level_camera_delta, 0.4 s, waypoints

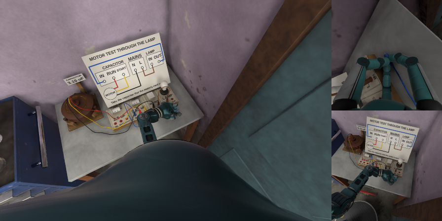R 53 794 447, 50 76 42, -58 65 -48, 0, tips 0 -1 144, 10 6 150, -11 6 150. Camera 818, 0 87 49, 100 0 0

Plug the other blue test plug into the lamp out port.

R518449501510530540507t500503498i475487480m526487480
